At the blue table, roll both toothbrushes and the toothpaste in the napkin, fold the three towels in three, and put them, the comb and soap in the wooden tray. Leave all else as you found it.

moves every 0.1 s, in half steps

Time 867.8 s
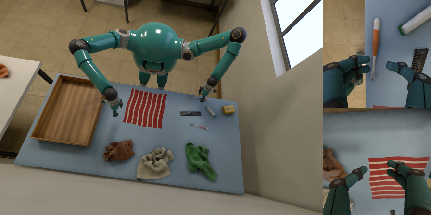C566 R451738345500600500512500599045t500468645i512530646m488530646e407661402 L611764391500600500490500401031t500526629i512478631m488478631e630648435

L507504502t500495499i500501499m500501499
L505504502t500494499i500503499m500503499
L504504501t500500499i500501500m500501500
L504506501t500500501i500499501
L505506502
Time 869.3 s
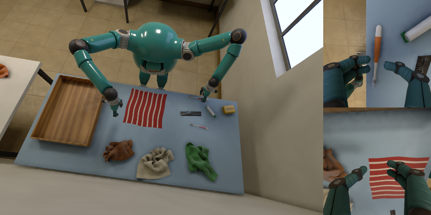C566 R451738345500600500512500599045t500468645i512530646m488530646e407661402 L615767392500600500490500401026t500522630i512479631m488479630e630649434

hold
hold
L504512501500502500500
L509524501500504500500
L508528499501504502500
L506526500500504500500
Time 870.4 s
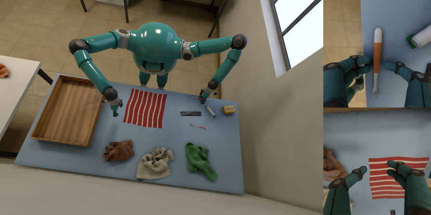C566 R451738345500600500512500599045t500468645i512530646m488530646e407661402 L617776392500600500486500401026t500522630i512479631m488479630e635655430

hold
L500502500
hold
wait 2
L498502501
L498506501
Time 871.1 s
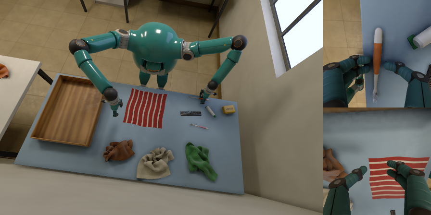C566 R451738345500600500512500599045t500468645i512530646m488530646e407661402 L617777392500600500486500401026t500522630i512479631m488479630e635656430

L500504500
hold
Li500499501
hold
Lt500496500i500503501m500504501
Lt500495500i500504501
Li500505500m500505500
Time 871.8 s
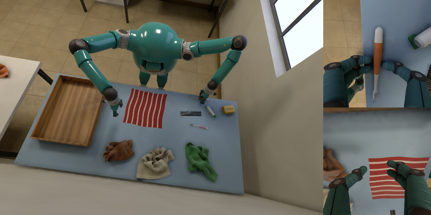C566 R451738345500600500512500599045t500468645i512530646m488530646e407661402 L617777392500600500486500401020t500519630i512482630m488482631e635656429

Lt500497500i500505500m500505500
Lt500497500i500505500m500505500
Li500504500m500505500
Lt500497500i500504500m500505500
Lt500499500i500500501m500505500
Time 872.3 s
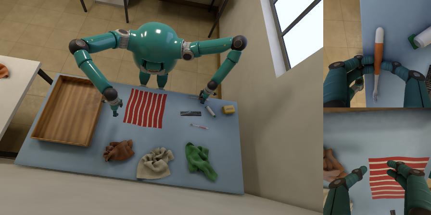C566 R451738345500600500512500599045t500468645i512530646m488530646e407661402 L617777392500600500486500401011t500516630i512487630m488488630e635656429

Lt500501500m500499500
Lt500499498i500501499m500501499
Lt500497498i500502499
Lm500502499
hold
hold
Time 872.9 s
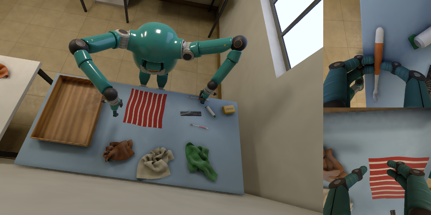C566 R451738345500600500512500599045t500468645i512530646m488530646e407661402 L617777392500600500486500401010t500515629i512487630m488488630e635656429

L500494500
L500486500
L500482500i500503499m500502499
L500482500
L500482500t500498500
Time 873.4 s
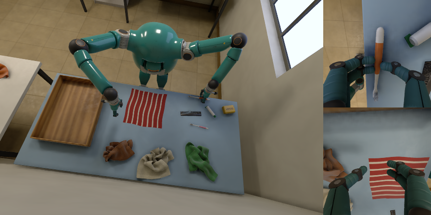C566 R451738345500600500512500599045t500468645i512530646m488530646e407661402 L617773392500600500486500401009t500515629i512488630m488489630e633653431

L500482500m500502500
hold
Lt500497499
L500500500m500503499
Li500503500
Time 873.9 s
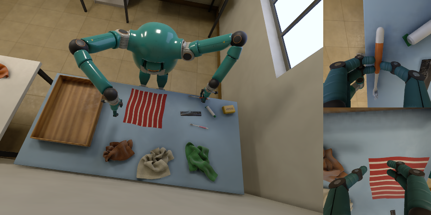C566 R451738345500600500512500599045t500468645i512530646m488530646e407661402 L617771392500600500486500401008t500514629i512488630m488489630e632651432

L497496499
L480484497i500503499
L461472492
L447462489
L440460487
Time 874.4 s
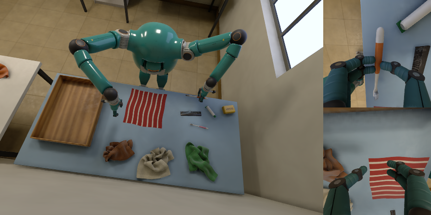C566 R451738345500600500512500599045t500468645i512530646m488530646e407661402 L607764389500600499486500401008t500514630i512489630m488490630e631649433

L436466487
L434476487503502501500
L436490487
L438498486
L454500489
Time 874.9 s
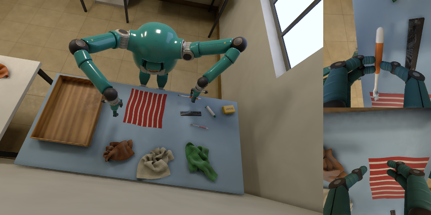C566 R451738345500600500512500599045t500468645i512530646m488530646e407661402 L590760385500600500486500401008t500514630i512489630m488490630e635657427

L469500492e532562482
L475502496e548604487
L477502495e557654488
L482498491e540652486
L487500494500498500500e513602483
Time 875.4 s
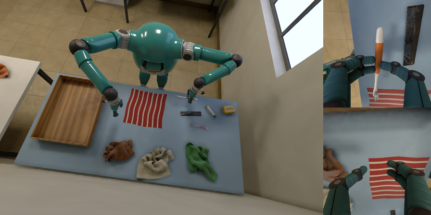C566 R451738345500600500512500599045t500468645i512530646m488530646e407661402 L584760383499600500487500401008t500514630i512489630m488490630e646688423

L474500492
L451500488
R500504500500500500500 L433502483
L425498480499500498500
L423498480
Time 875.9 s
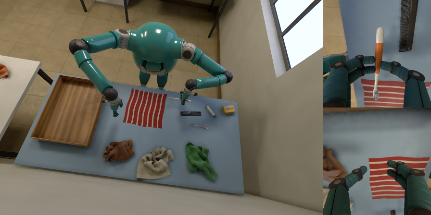C566 R451738345500600500512500599045t500468645i512530646m488530646e407661402 L568760379500600500487500401008t500514630i512489630m488490630e639711406

L421498481
L423500480500498500500
L424500478e431514431
L422500479e434486434
L423498480e437476442
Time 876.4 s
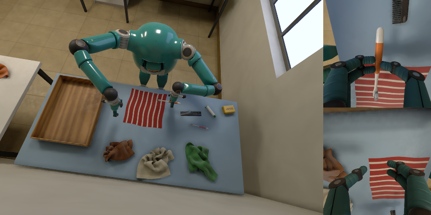C566 R451738345500600500512500599045t500468645i512530646m488530646e407661402 L546760373500600500488500401008t500514630i512489630m488490630e620719385

L425498480500498500500e437472448
L427500479e439472454
L429500478499498503500e435482461
L429500480e434496468
L431498480e434484470
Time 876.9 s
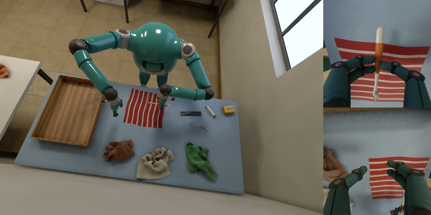C566 R451738345500600500512500599045t500468645i512530646m488530646e407661402 L526760367500600500490500401008t500514630i512489630m488490630e602713372

L433498479500498500500e438478473
L438500480e440490479
L443500482
L445504481
L444520479
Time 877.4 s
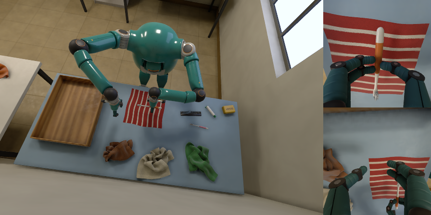C566 R451738345500600500512500599045t500468645i512530646m488530646e407661402 L510761361501600500491500400008t500514630i512489630m488490630e585711366

L447538481
L454546482
L466544487
L483524493499498503500
hold
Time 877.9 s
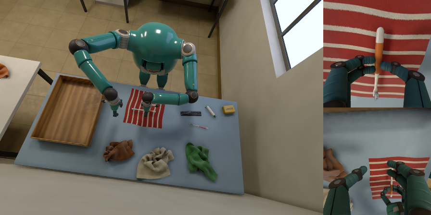C566 R451738345500600500512500599045t500468645i512530646m488530646e407661402 L501771357500600500491500400008t500514630i512489630m488490630e574716366

hold
hold
L500508500
L500516500
L500520500
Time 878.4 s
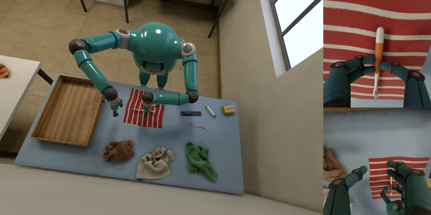C566 R451738345500600500512500599045t500468645i512530646m488530646e407661402 L501772357500600500491500400008t500514630i512489630m488490630e575717366

L500520500
L500518500
L500514500
L500508500
hold
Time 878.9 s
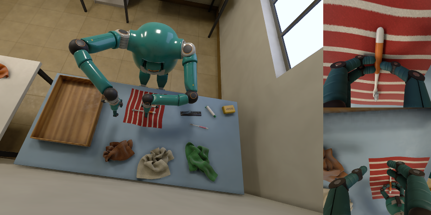C566 R451738345500600500512500599045t500468645i512530646m488530646e407661402 L501777357500600500491500400008t500514630i512489630m488490630e575719367

hold
Li500502499m500501500
Lt500499500i500501500
Lt500501500i500499500m500499500
Lt500502500i500498500m500498500
Lt500504500i500496500m500496500
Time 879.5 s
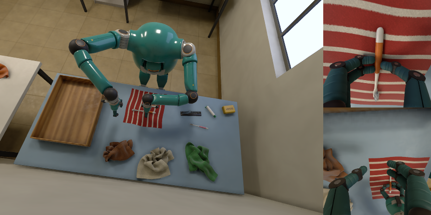C566 R451738345500600500512500599045t500468645i512530646m488530646e407661402 L501777357500600500491500400010t500516630i512488630m488489630e575719367

Lt500505500i500495500m500495500
Lt500506500i500493500m500492500
Lt500504499
Li500496500m500495500
hold
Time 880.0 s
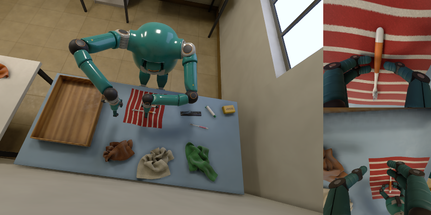C566 R451738345500600500512500599045t500468645i512530646m488530646e407661402 L501777357500600500491500400025t500522629i512480631m488480631e575719367

hold
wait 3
L500488500t500499500
L500476500
L500468500
L504464499
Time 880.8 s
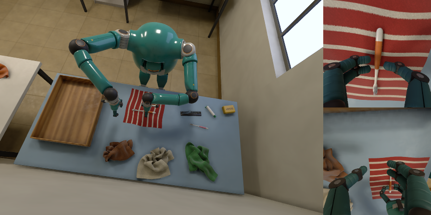C566 R451738345500600500512500599045t500468645i512530646m488530646e407661402 L501772357500600500491500400025t500521629i512480631m488480631e575717366

L519458493
L538456489
L560460483
L573468479
L579482477
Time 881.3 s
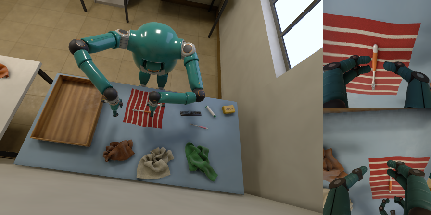C566 R451738345500600500512500599045t500468645i512530646m488530646e407661402 L513761354499600500491500400025t500521629i512480631m488480631e586711367

L577496479
L576502480
L577500479500498500500
L583500477
L585500476
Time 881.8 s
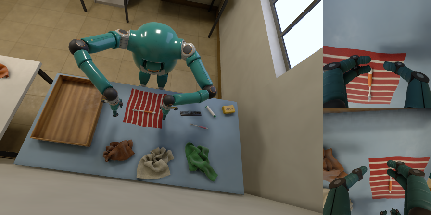C566 R451738345500600500512500599045t500468645i512530646m488530646e407661402 L536761348499600500492500400025t500521629i512480631m488480631e606708373

L586502478501498497500
L588502478
L588500478500498500500
L588500478
L589502477500498500500
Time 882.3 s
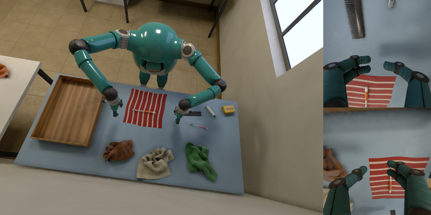C566 R451738345500600500512500599045t500468645i512530646m488530646e407661402 L558761343500600500494500400025t500521629i512480631m488480631e622704384

L588502478
L588500478500498500500
L581500478e533476535
L581502478500498500500
L579502478
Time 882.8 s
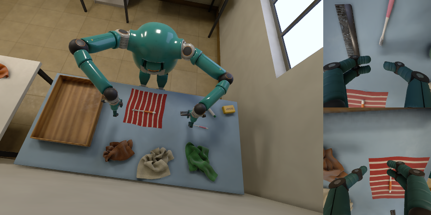C566 R451738345500600500512500599045t500468645i512530646m488530646e407661402 L584761337500600500495500400025t500521629i512480631m488480631e632699394

L576504480
L573504479499498498500
L571512479
L567524481
L561532481498500501500
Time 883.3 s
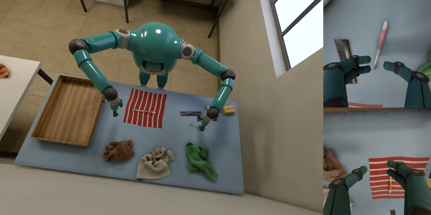C566 R451738345500600500512500599045t500468645i512530646m488530646e407661402 L605764332500600501496501400025t500521629i512480631m488480631e636698399

L550532485
L528518490
L508506497
hold
hold
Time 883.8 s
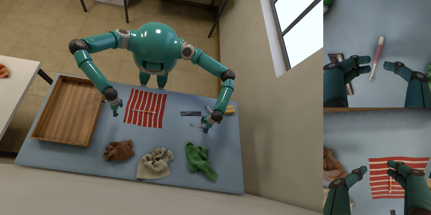C566 R451738345500600500512500599045t500468645i512530646m488530646e407661402 L612769330500600500496500400025t500521629i512480631m488480631e636700399

L504510499500510500500
L505520496500520500500
L505526496500522500500
L504524499499520498500
L502522499499512498500
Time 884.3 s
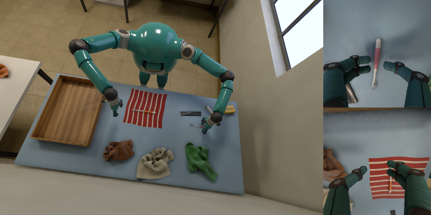C566 R451738345500600500512500599045t500468645i512530646m488530646e407661402 L613774329500600500481500402025t500521629i512480631m488480631e636702399

L500516500
L500514500
L500512500
L500510500
L500508500
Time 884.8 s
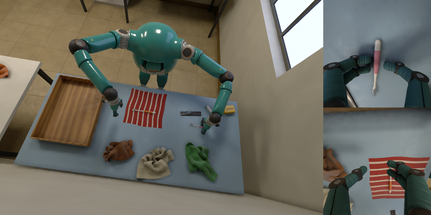C566 R451738345500600500512500599045t500468645i512530646m488530646e407661402 L613777329500600500479500402025t500521629i512480631m488480631e635703398

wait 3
Lm500501500
hold
L500504500i500500501
hold
Lm500500501
Li500500501
L499504498
hold
Lt500495500i500505500m500505500
hold
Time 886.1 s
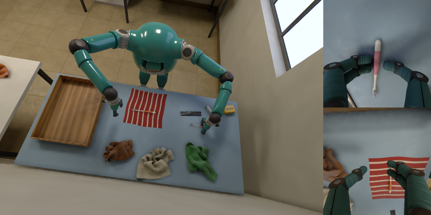C566 R451738345500600500512500599045t500468645i512530646m488530646e407661402 L613778329501600500479500402020t500519629i512482630m488482630e635704398

hold
L500504500t500497501i500504501m500504501
Li500504501m500504501
Lt500497501i500504501m500504501
Lt500496500i500505500m500505500
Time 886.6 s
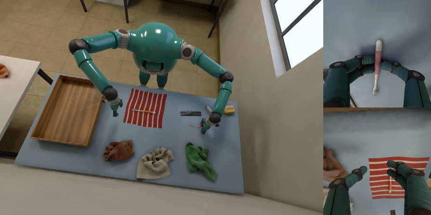C566 R451738345500600500512500599045t500468645i512530646m488530646e407661402 L613778329500600500479500402009t500515630i512488631m488488631e635704398

Lt500496500i500505500m500505500
Lt500500499i500501500m500501500
Lt500499498i500501499m500501499
Lt500498497m500502498
Lt500496498i500502499m500502499
hold
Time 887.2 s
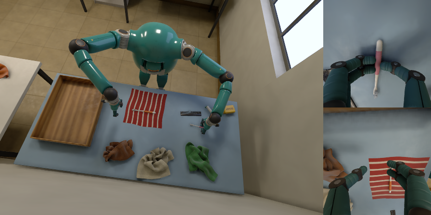C566 R451738345500600500512500599045t500468645i512530646m488530646e407661402 L613778329500600500479500402007t500514629i512490630m488490630e635704398

hold
L500496500
L500488500
L500482500
L500482500
L500482500
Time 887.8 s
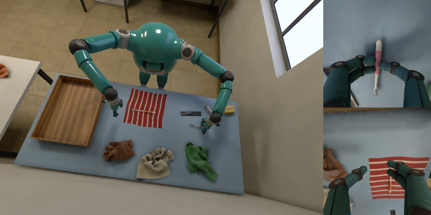C566 R451738345500600500512500599045t500468645i512530646m488530646e407661402 L613775329500600500479500402006t500513629i512490630m488490630e636702399

L500482500
L500488500
hold
hold
L486486503
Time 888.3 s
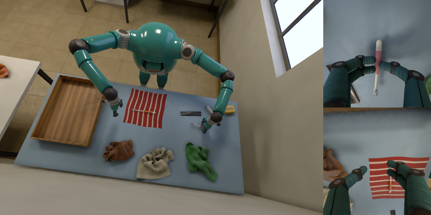C566 R451738345500600500512500599045t500468645i512530646m488530646e407661402 L613772329500600500479500402006t500513629i512490630m488490630e636701399

L470472506
L460462508
L456460507
L452468508
L448478510
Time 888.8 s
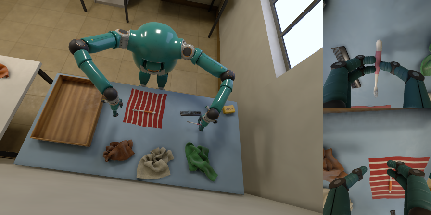C566 R451738345500600500512500599045t500468645i512530646m488530646e407661402 L603764331500600500480500402006t500513629i512490630m488490630e635699397

L445488511
L441494512
L436498512501498502500e481504477
L431500514e479504476
L429500515502498499500
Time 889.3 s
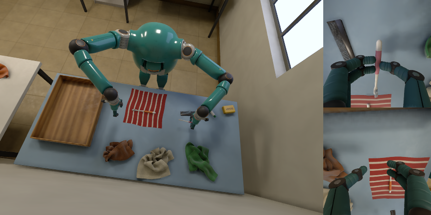C566 R451738345500600500512500599045t500468645i512530646m488530646e407661402 L584761334500600500480500402006t500513629i512490630m488490630e631700392

L424500514
L419502516500498500500t500498500i500503499m500503499
L417498517
L415498517501498502500
L415500517501496502500
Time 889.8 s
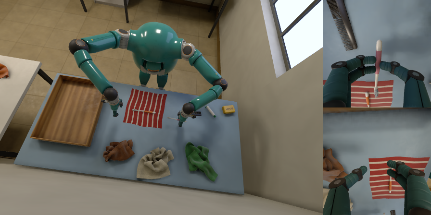C566 R451738345500600500512500599045t500468645i512530646m488530646e407661402 L564761337500600500482500402006t500514630i512490630m488491630e621704383

L415500517
L414498515500498500500
L415500517t500496498
L415500517500498500500
L415500517
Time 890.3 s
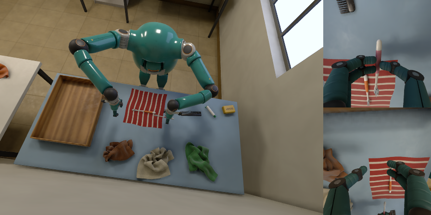C566 R451738345500600500512500599045t500468645i512530646m488530646e407661402 L540761341500600500484500401005t500513630i512491630m488491630e605708373

L419500516500498500500
L422500515500498500500
L427500515500498500500
L429500515500498500500
L434502513
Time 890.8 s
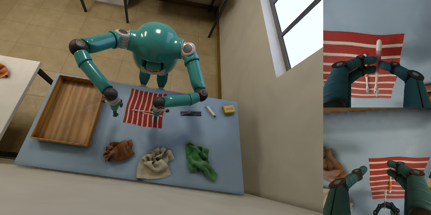C566 R451738345500600500512500599045t500468645i512530646m488530646e407661402 L516761345500600500487500401005t500513630i512491630m488491630e587710367

L438518511499498503500
L438536511
L446546510500500500500
L458546508
L476530504
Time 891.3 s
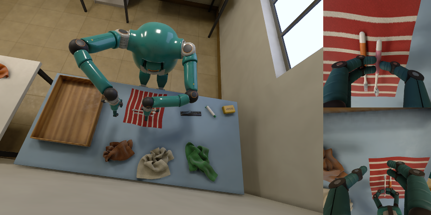C566 R451738345500600500512500599045t500468645i512530646m488530646e407661402 L501770348500600500487500401005t500513630i512491630m488491630e573715366

hold
hold
hold
L500506500
L500512500500498500500
